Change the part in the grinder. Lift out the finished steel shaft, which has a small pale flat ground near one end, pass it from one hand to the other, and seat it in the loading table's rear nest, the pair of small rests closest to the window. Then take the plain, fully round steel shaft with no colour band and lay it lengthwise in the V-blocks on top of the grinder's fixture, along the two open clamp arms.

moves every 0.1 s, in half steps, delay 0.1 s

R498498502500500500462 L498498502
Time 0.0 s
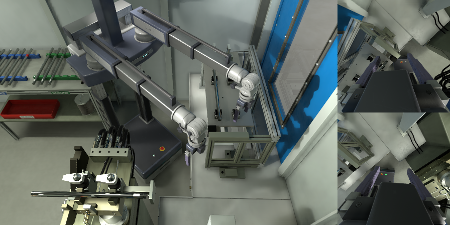C552 R514751376500600500427500431080e497688394 L576751434500600500427500431080e559688452

R496498500500502498500
R490498499498506496500
R480496498495512494500
R468496497495520490500
R455494493492526485500
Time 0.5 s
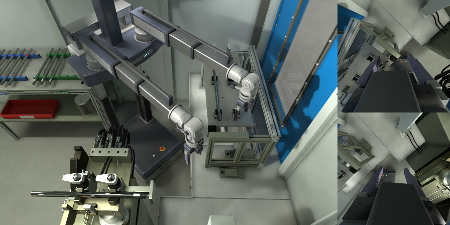C552 R512751375503600498423501436057e494688395 L576751434500600500427500431080e559688452

R447494489492532483500
R445492490490534483500
R443490490490536481500
R441488490490536481500
R440488488490536481500
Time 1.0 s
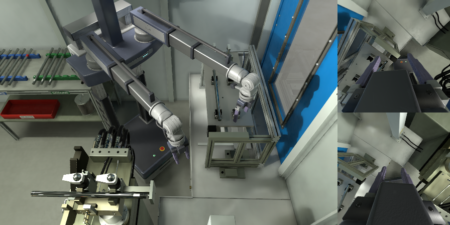C552 R499750372516598488409510459042e475688399 L576751434500600500427500431080e559688453

R442486488490536483500
R440486486492536483500
R440484488492536481500
R440482486490536481500
R440480488490534483500
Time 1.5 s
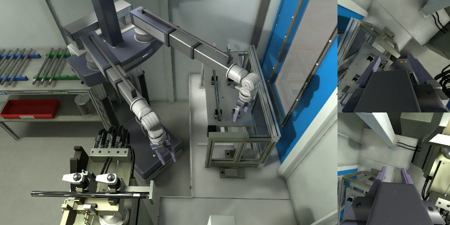C552 R484747369526593474403523488042e456688405 L576751434500600500427500431080e559688453

R438480486490534483500
R436478486490536481500
R436478486490536481500
R436478486490536481500
R438476488490536481500
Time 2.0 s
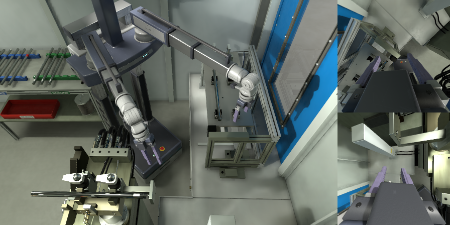C552 R468742365530586458409539515042e440688413 L576751434500600500427500431080e559688452

R436476486490536481500
R436476488490536481500
R434476487492536481500
R435476489492536481500
R434476487490536483500
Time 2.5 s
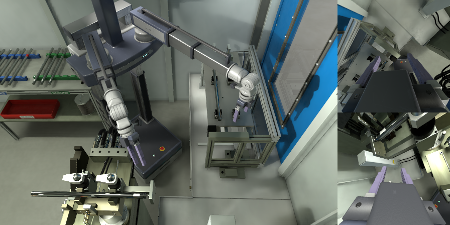C552 R453737362528577443425555538042e426688420 L576751434500600500427500431080e559688452

R432474487490536483500
R432474487490534481500
R433476489492534481500
R431476489492536481500
R431476489490536481500
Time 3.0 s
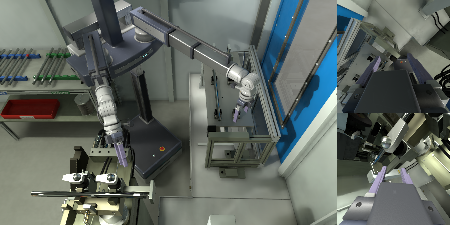C552 R436732358520569430450568553042e416688425 L576751434500600500427500431080e559688452

R431476489490536481500
R431476489490536481500
R431478489490536481500
R429478489490534481500 L500498500
R433478491490532483500
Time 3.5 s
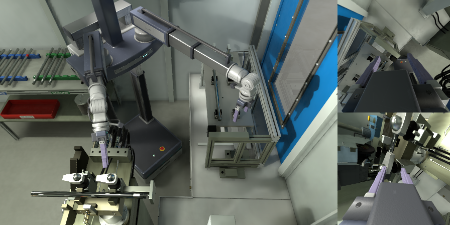C552 R418726355508560421480579558042e408688429 L576751434500600500427500431080e559688452

R439482494492530483500
R455486495493524487500
R470488497495516492500
R484492500498508496500 L500498502
R494496501
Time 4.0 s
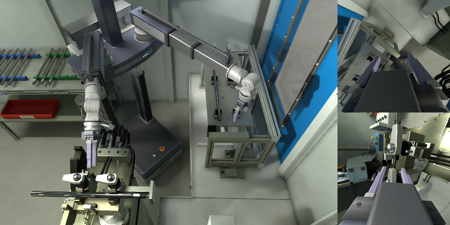C552 R406723354498555417501583555042e403688430 L576751434500600500427500431080e559688452

hold
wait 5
R500496504
hold
hold
R500498500500500500500
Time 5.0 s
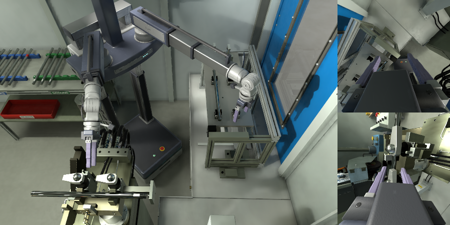C552 R406723354498555416501584555042e402688431 L576751434500600500427500431080e559688452

hold
R500500496
R499504488502500500500
R497512472508500499500
R497520454512500501500
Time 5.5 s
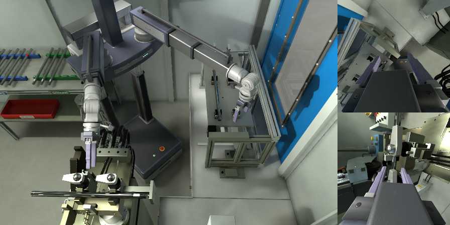C552 R406724352498556417501583556042e402688429 L576751434500600500427500431080e559688452

R498528440518500500500
R497536434522500500500
R497542436526500499500
R498544440530500499500
R499544450530500499500
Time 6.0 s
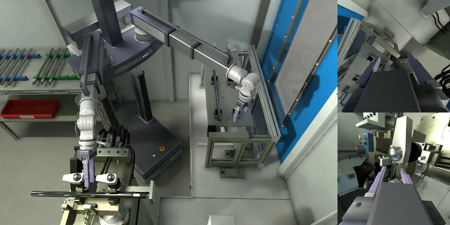C552 R405732337498570428502572570042e402688409 L576751434500600500427500431080e559688452

R500540462530500499500
R500530476524500500500
R499522486520500500500
R499514494514500501500
R500508496510500499500
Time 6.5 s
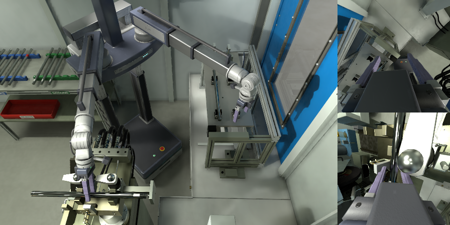C552 R405741329499584445502555584042e403688389 L576751434500600500427500431080e559688452

R500504500
hold
R500498502
R500498502500500500460
R500498502500500500460
R500498502500500500460
hold
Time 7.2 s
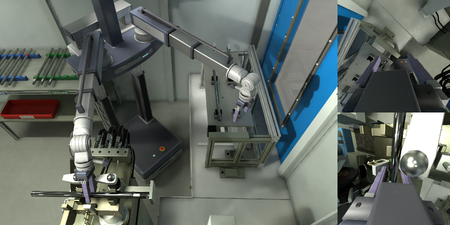C552 R405742328499586448502552586042e402688386 L576751434500600500427500431080e559688452

hold
R500496502500500500464
hold
hold
hold
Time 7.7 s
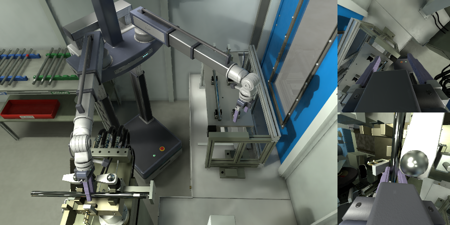C552 R405742328499586448502552586022e402688386 L576751434500600500427500431080e559688452

hold
R500492502496500500500
R500486500490500501500
R500474500482500502500
R500460502474500501500
R501448506466500501500
R499432508460500502500
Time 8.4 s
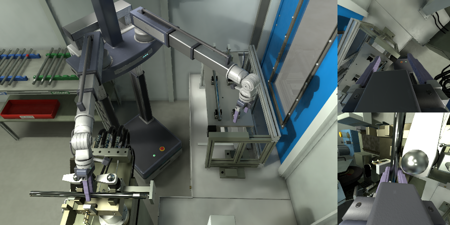C552 R405739327499580440502560580022e403688390 L576751434500600500427500431080e559688452

R499426508458500502500
R501424508460500502500
R501424506462500502500
R501426506464500502500
R501438506472498501500
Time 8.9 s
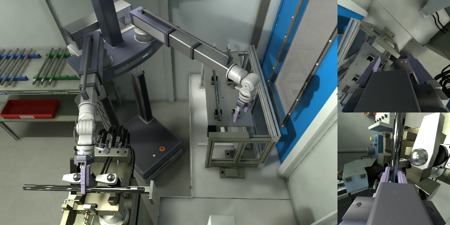C552 R405723328497555417502583555022e403688405 L576751434500600500427500431080e559688452

R503454508480498502500
R501474506
R501486506
hold
hold
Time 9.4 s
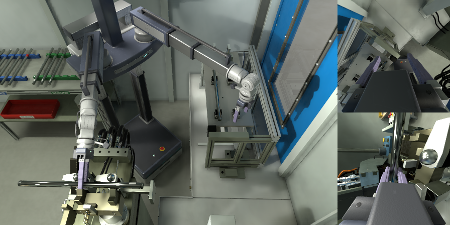C552 R405716328498543410501590543022e403688410 L576751434500600500427500431080e559688452

R505490514498496500500
R515490525498490500500
R528490541498482500500
R542492556500476502500
R557490569498470500500
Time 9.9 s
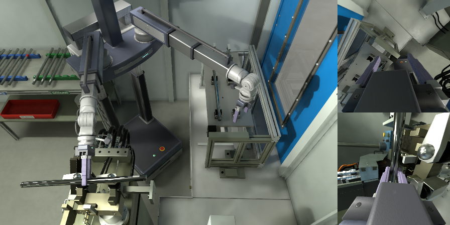C552 R409715332506542410497591542022e402688413 L576751434500600500427500431080e559688452

R566490576498464500500
R570492579500462500500
R570494577500460502500
R572492575500460500500
R572492571500460500500
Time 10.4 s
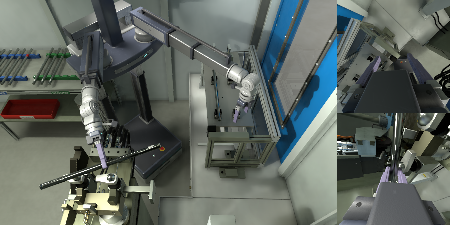C552 R426715350535542416483591539022e401688426 L576751434500600500427500431080e559688452

R571494569500462500500
R571496569500460502500
R571496569502460500500
R569496569502460500500
R571494569502460500500
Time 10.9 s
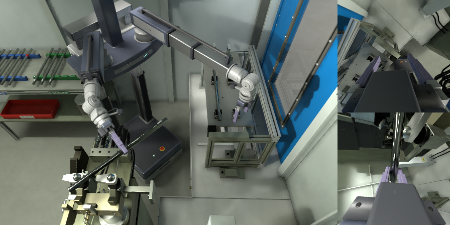C552 R444716366561543434471590531022e401688432 L576751434500600500427500431080e559688452

R569494567500460502500
R569494567500460502500
R567496570502460502500
R567496568502460500500
R565494568502460500500
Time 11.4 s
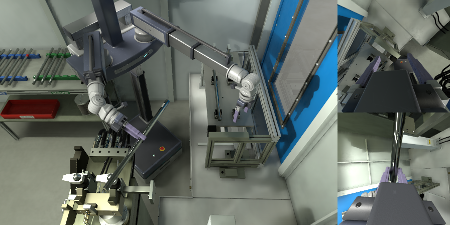C552 R462716382580544459460590520022e405688433 L576751434500600500427500431080e559688452

R565494568500460500500 L496496504498500502500
R563494568500460502500 L491496507494498503466
R561494568500460502500 L481496512487496507500
R559494568500460500500 L469494515481494512500
R557494569500460500500 L458490520476494519500
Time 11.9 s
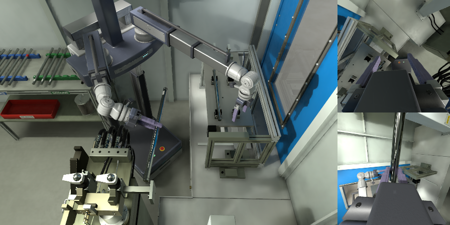C552 R478717397588545489455589505022e414688429 L574751435496600494429494430076e558688455

R555494567500460500500 L452484523472492521500
R553494567500460500500 L450478523468490523500
R553494567500462500500 L448474523468490523500
R551494565500462500500 L448468523468490523500
R551494567500460502500 L448460525468490523500
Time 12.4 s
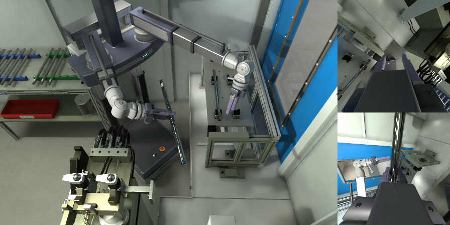C552 R493717413587546520455589489022e426688424 L562747440480593470438464430046e556688474

R551494565500460502500 L448456525466490526500
R549494565500460500500 L450452525466490524500
R547494564500460500500 L448448525466492524500
R547494564498460500500 L449442527468492523500
R544494562498462500500 L449438529468490525500
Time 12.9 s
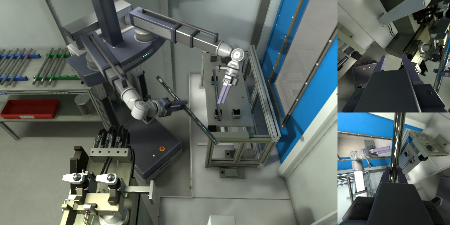C552 R506718429573547549461588474022e444688420 L549736446466575444454435440046e550688494

R544496562500462500500 L449434529468490525500
R544496560500462500500 L449430529466490526500
R542496556498464500500 L449428529468490523500
R537496548498468500500 L455432529470490521500
R530496541498472500500 L460440524476492519500
